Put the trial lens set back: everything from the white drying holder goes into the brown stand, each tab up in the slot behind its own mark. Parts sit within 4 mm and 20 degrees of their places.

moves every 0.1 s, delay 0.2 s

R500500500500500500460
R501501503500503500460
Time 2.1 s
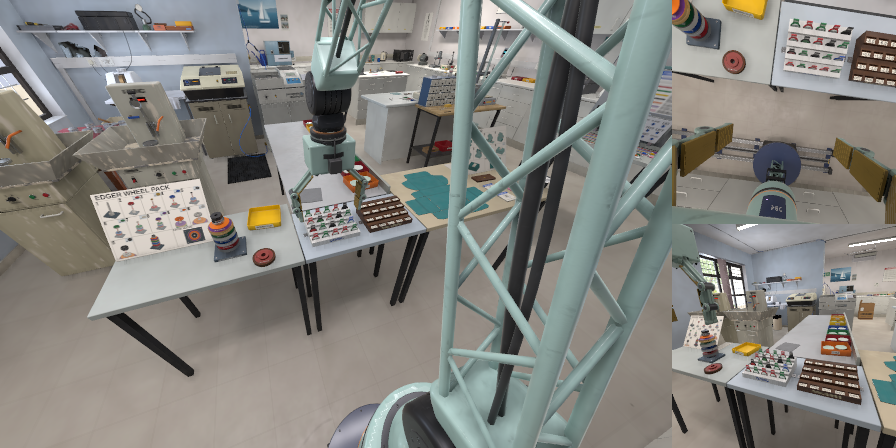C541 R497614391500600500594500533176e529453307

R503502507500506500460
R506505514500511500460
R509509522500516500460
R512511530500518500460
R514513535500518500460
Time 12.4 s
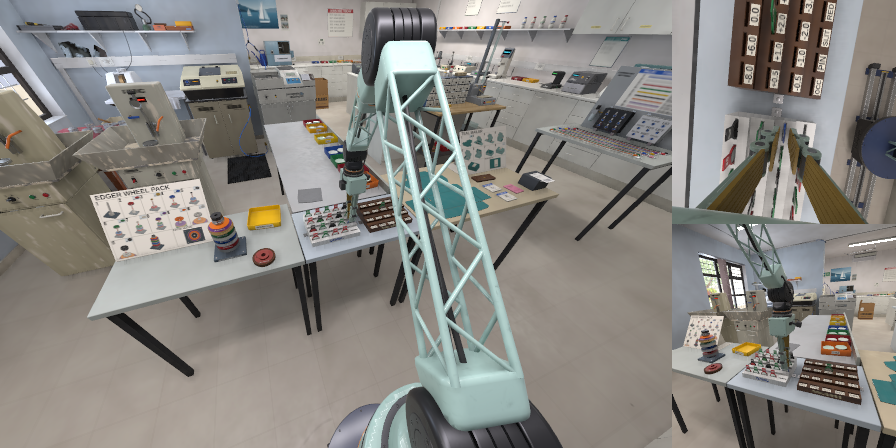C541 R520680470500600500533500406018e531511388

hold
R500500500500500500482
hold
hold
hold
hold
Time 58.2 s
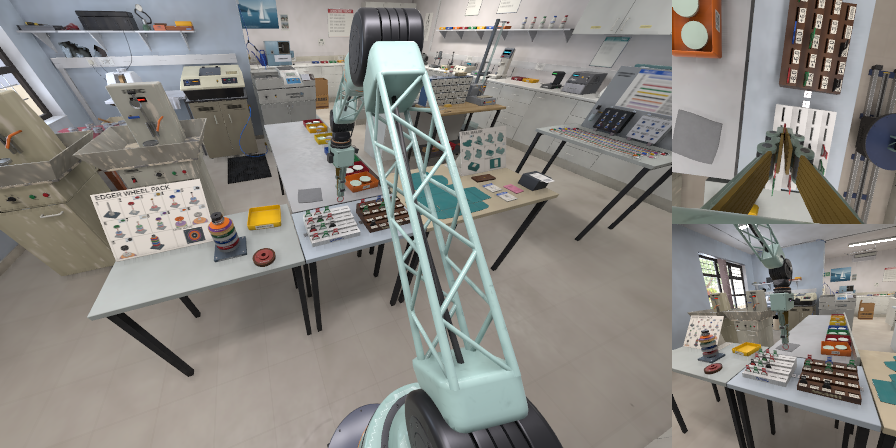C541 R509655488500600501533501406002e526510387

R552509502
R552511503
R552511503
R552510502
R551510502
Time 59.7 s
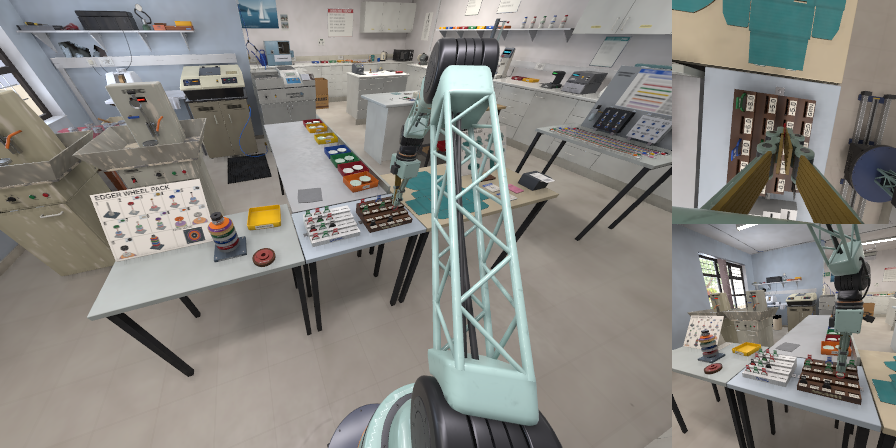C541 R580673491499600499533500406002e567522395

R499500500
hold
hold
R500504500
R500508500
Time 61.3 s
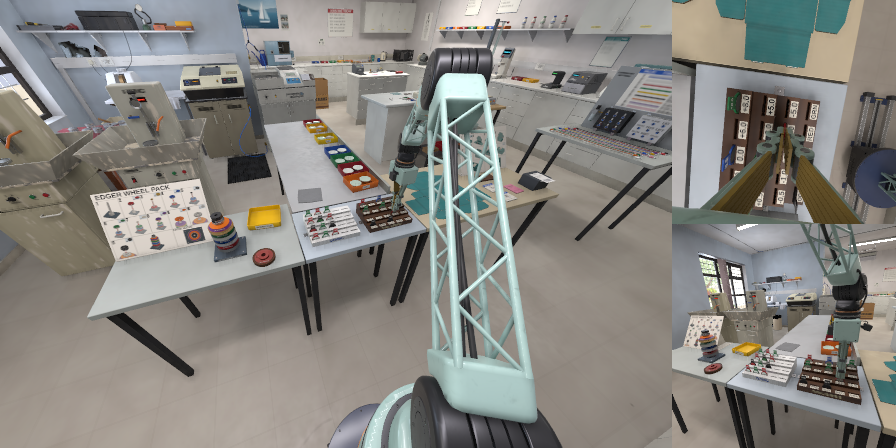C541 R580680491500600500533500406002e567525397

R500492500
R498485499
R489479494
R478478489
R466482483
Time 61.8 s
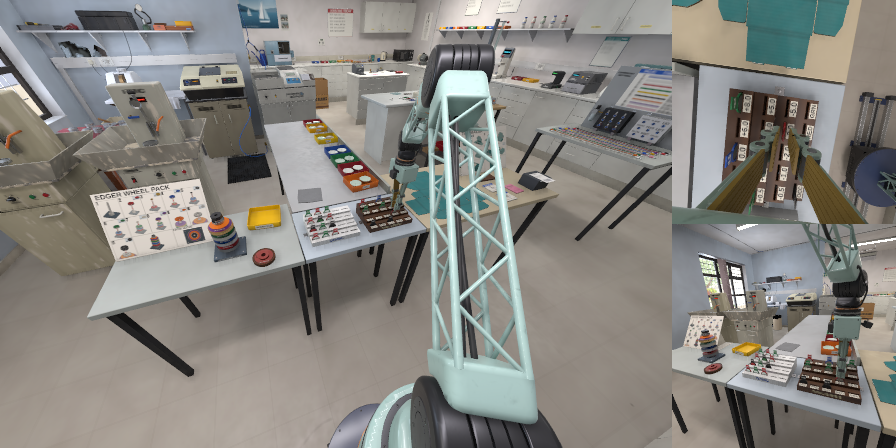C541 R580676491500600500533500406018e567523396

R458489479
R453495477
R452499476
R453501476
R453503476
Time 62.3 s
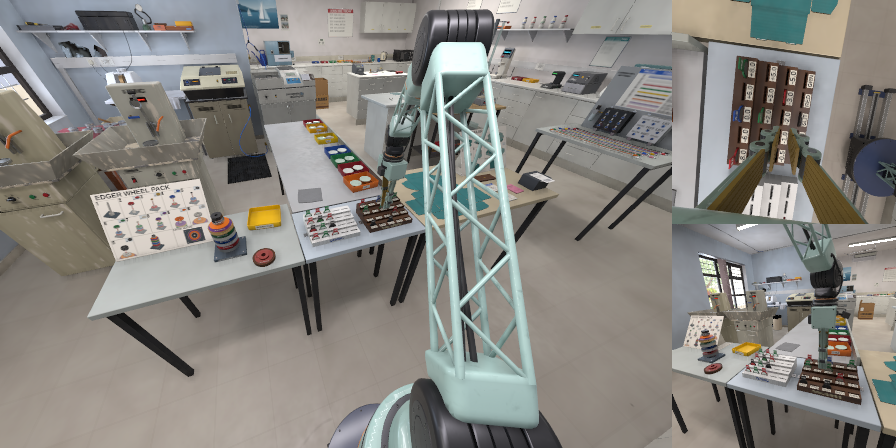C541 R561669481501600501533501406018e555510389

R453504477
R453505477
R453505477
R453504476
R453505476
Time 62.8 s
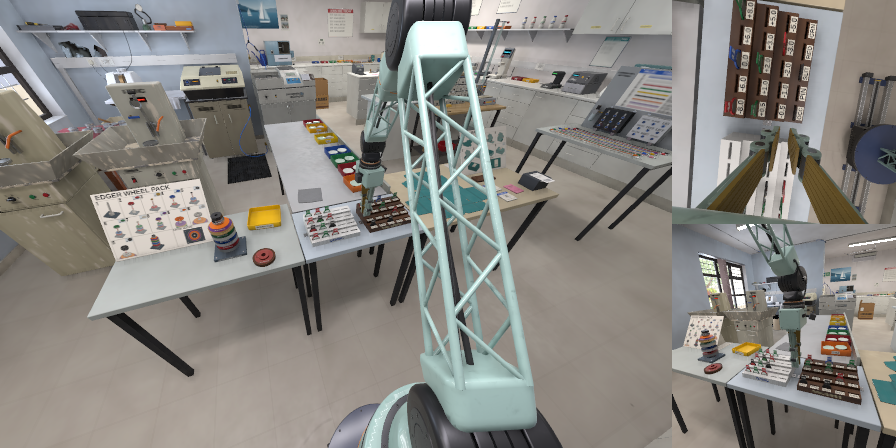C541 R538670470501600501533501406018e539503383

R453507477
R455509478
R459512479
R471516485
R483519492
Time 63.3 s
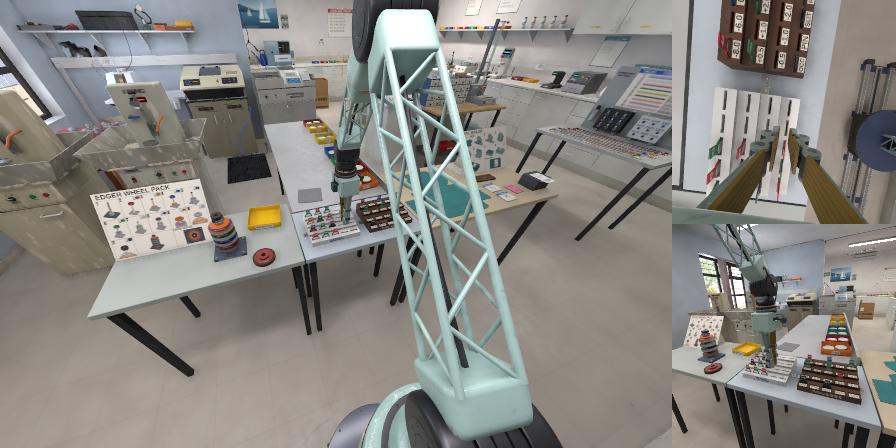C541 R509674455501600501533500406018e523500379

R494518497
R498513499
R500506500
hold
hold
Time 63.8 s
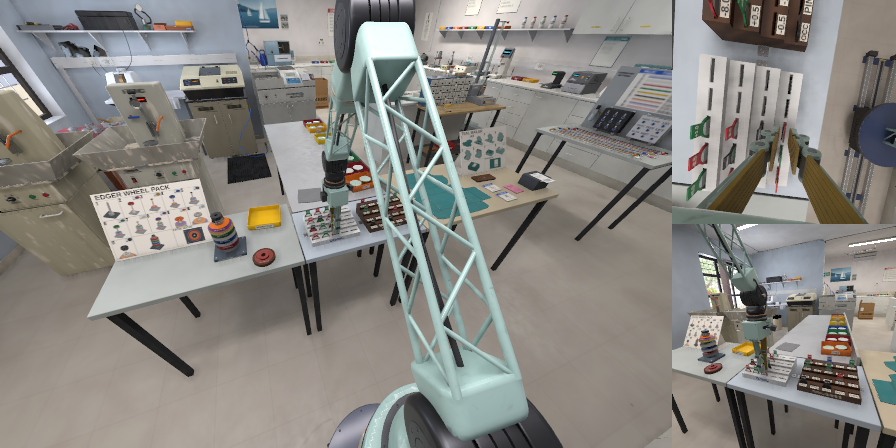C541 R500683451501600500533500406018e517505381

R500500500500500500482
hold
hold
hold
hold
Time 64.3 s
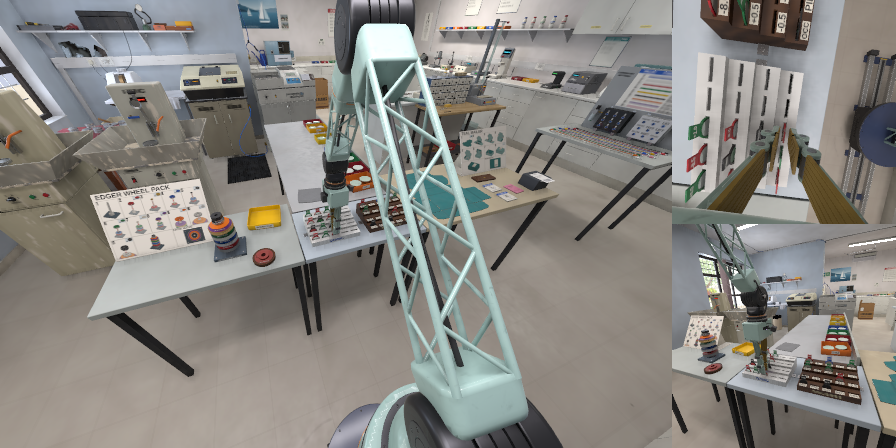C541 R501683451500600500533500406013e517505381

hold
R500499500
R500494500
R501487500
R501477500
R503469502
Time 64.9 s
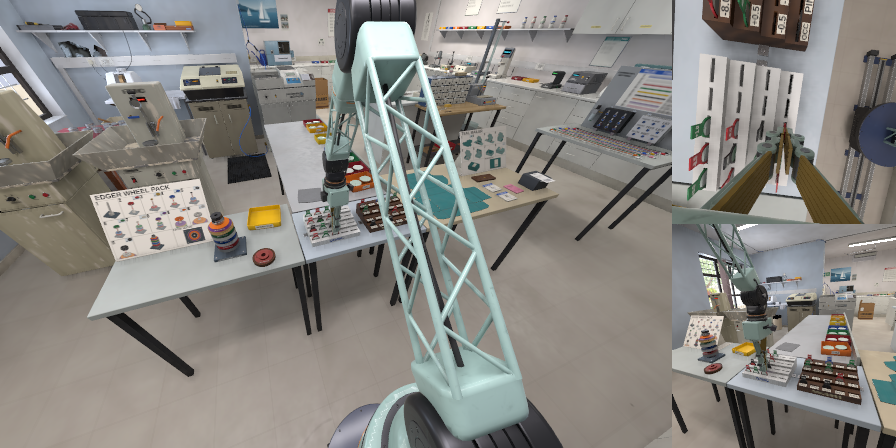C541 R501681451500600500533500406002e517504381

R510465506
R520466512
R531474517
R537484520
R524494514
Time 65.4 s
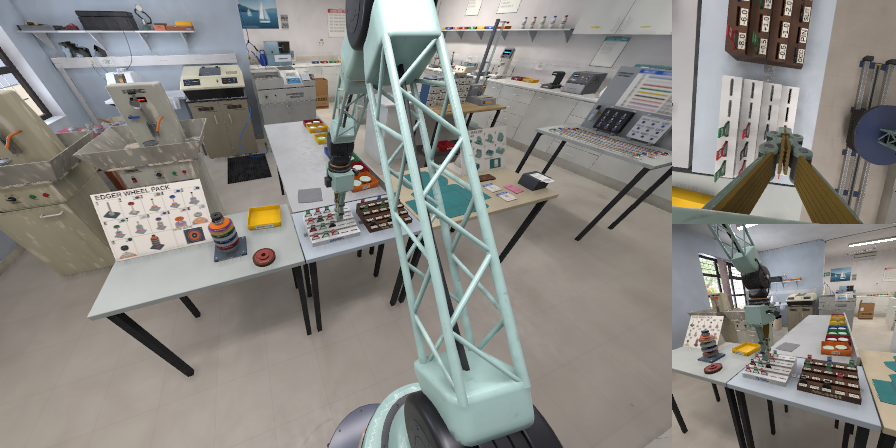C541 R507664454500600501533500406000e522495374

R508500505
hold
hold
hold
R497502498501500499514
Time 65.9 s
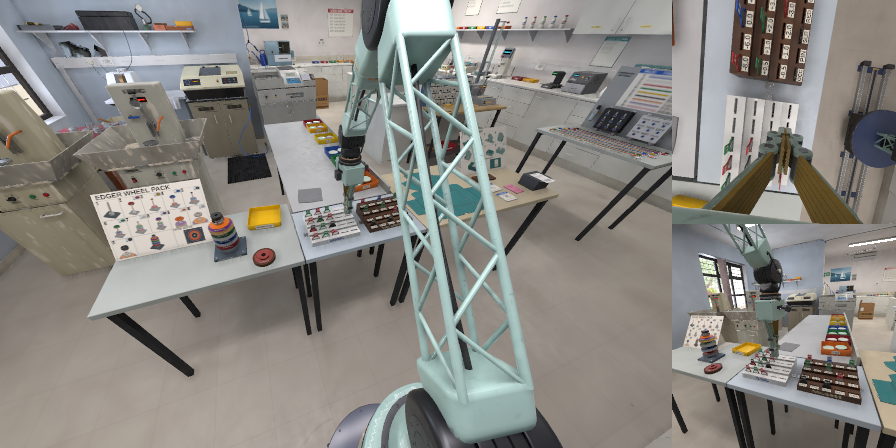C541 R515662459500600500533500406000e529495375

R493505497501500497500
R486509494502500493500
R480514491503500490500
R476516488504500488500
R475517488505500488500
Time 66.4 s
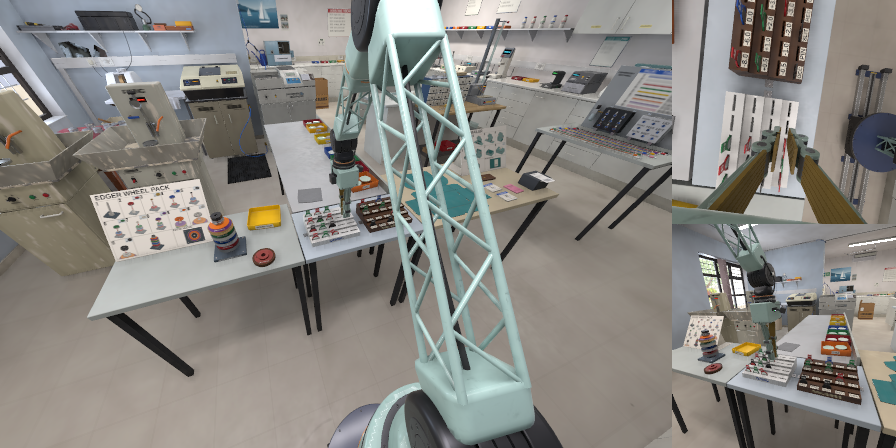C541 R511665457506600502533500406014e524496375

R475518488505500488500
R477518488504500488500
R482516491504499490500
R488514493503499493500
R495512496501500496500
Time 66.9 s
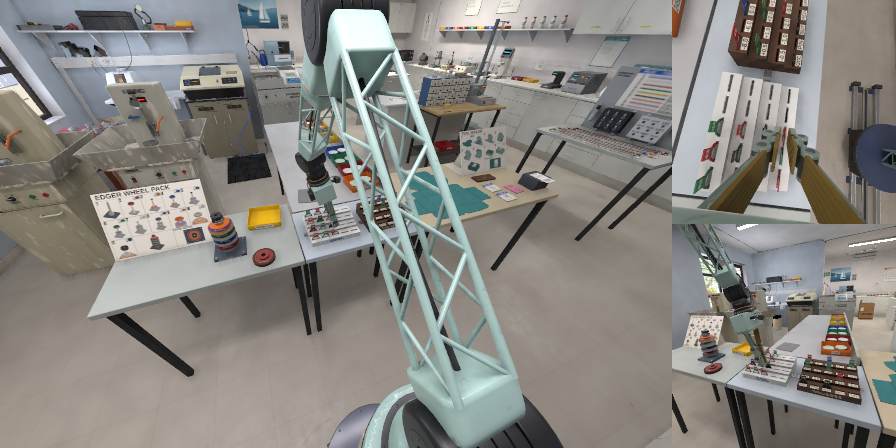C541 R498674451527596509533500406014e504501373

R500511500
hold
R501502500
hold
hold
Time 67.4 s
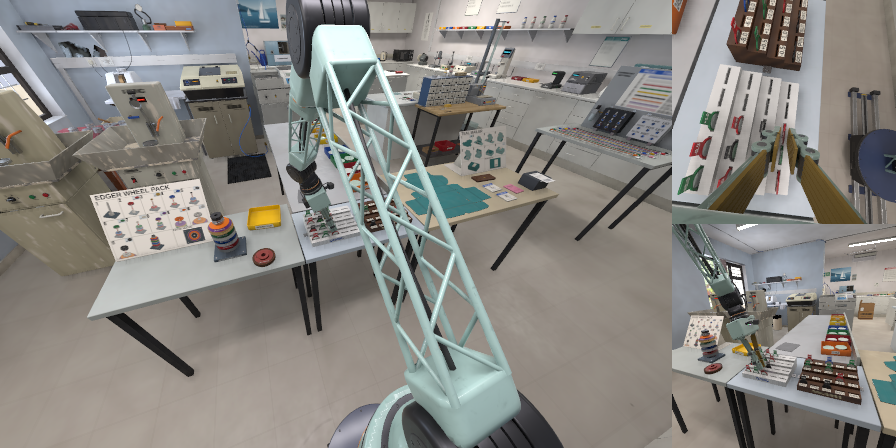C541 R497679450532594511533500406014e497505375

R501503500
R502507500
R503509501
R502507501
R501504501
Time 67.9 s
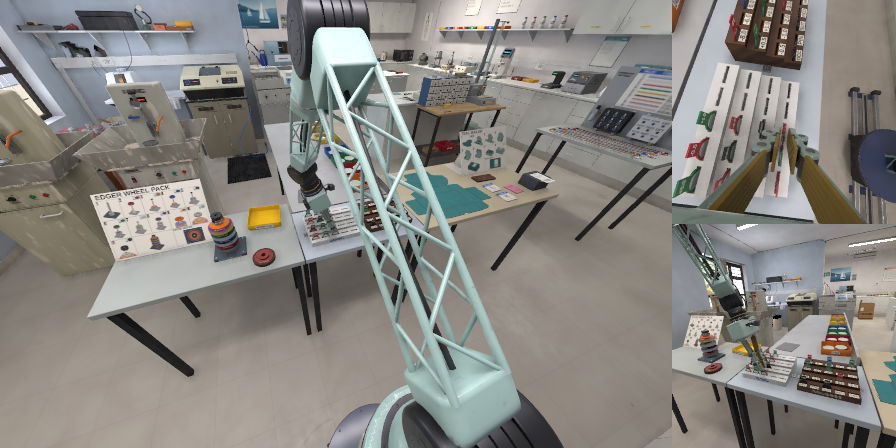C541 R497681450532594511533500406014e498506376

hold
hold
R500499500501500500486
hold
R500500500500500500500
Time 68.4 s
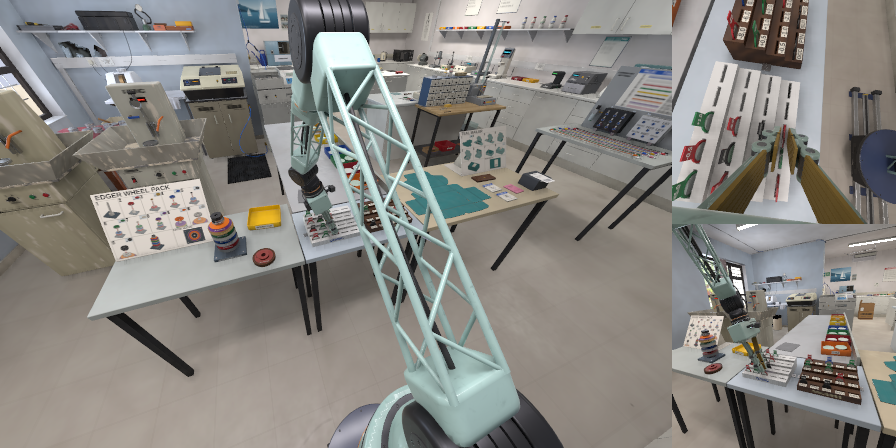C541 R498683450532594511533500406014e498508377

hold
hold
hold
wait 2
R500494500
R500486500
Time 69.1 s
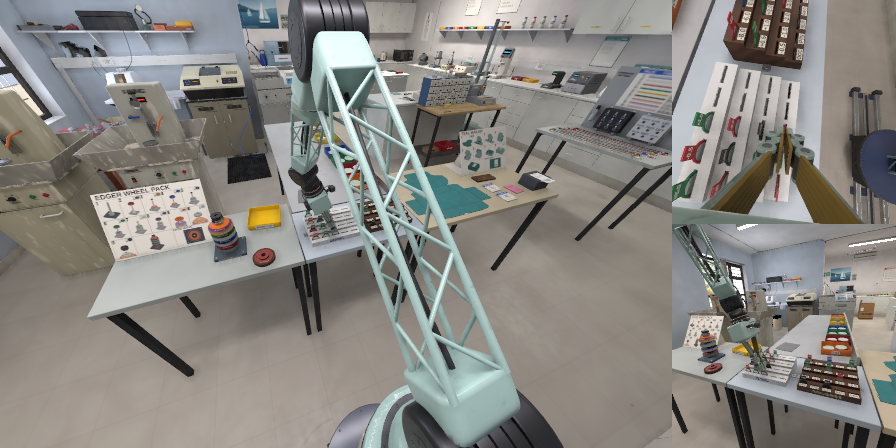C541 R498683450532594511533500406002e498507377

R501476500
R504472502500500501500
R514473507498500503500
R525480513497500505500
R534490519496500508500
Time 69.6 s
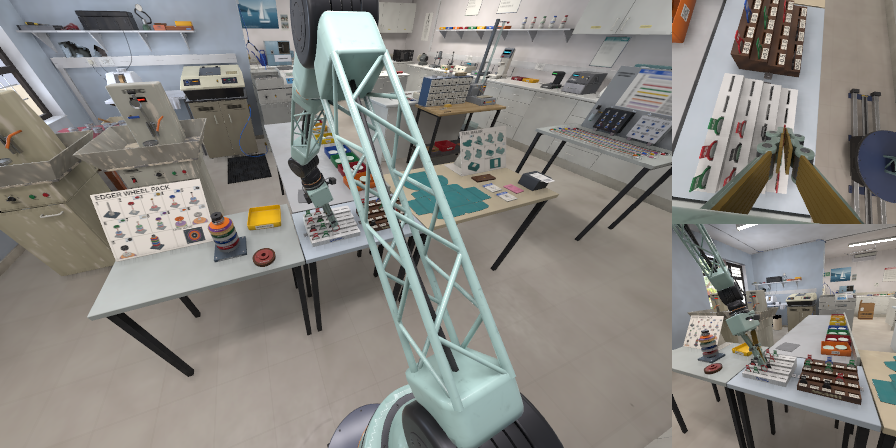C541 R499672451531594512534501406002e500501373

R538496521497501509500
R540500523497501509500
R540500522498500509500
R540500522498500509500
R539500521498500510500
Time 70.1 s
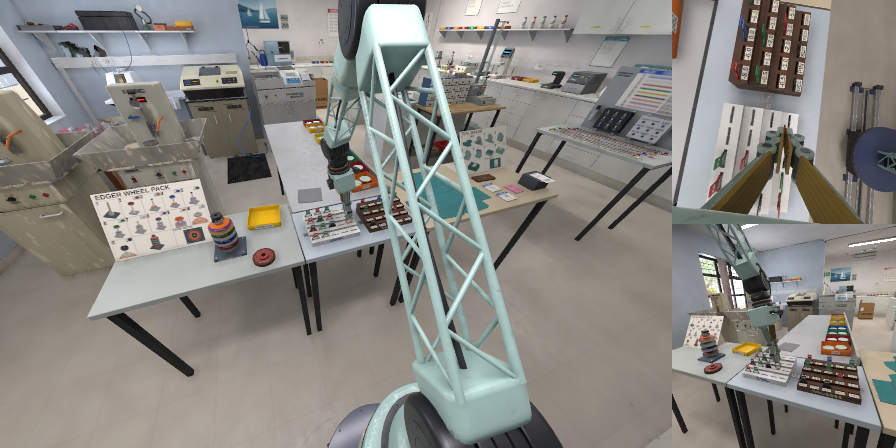C541 R518668461517598505533499406002e519499377

R539501521498500509500
R540500521498500509500
R540500521498500509500
R539500521498500509500
R538502521498500509500
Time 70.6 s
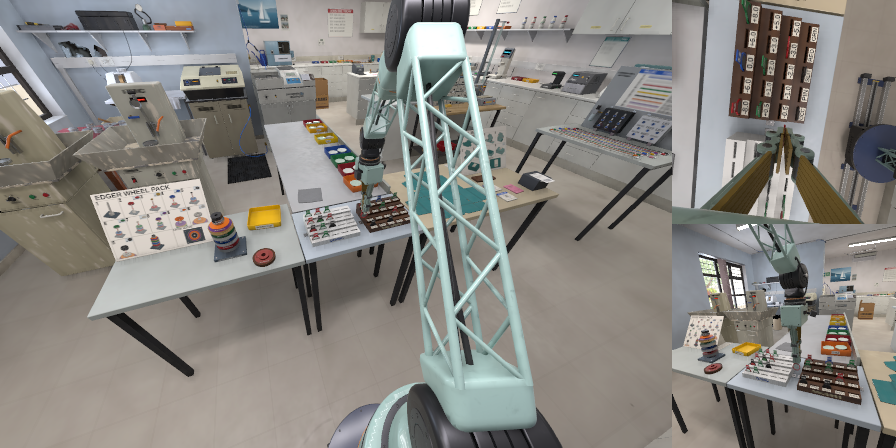C541 R540668473500600499533499406002e541504384

R536503520498500508500
R529506516498500507500
R520509511499500505500
R510511505
R503510501
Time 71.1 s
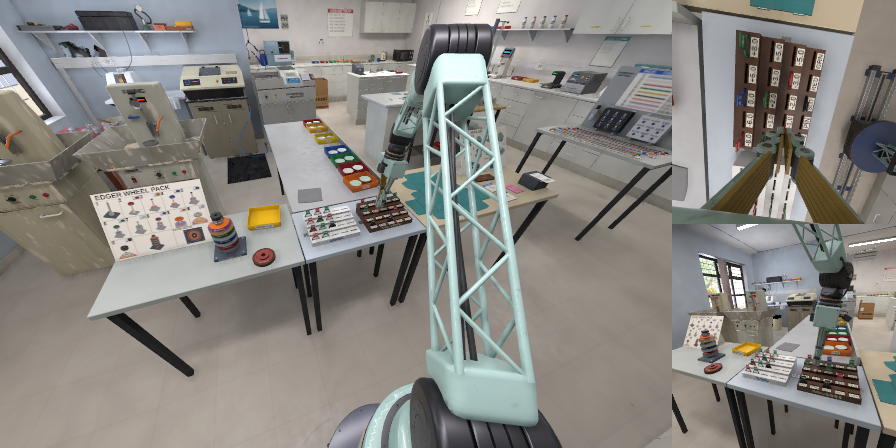C541 R557669483485599494534499406002e560516392

R500506500
hold
hold
hold
R500502500
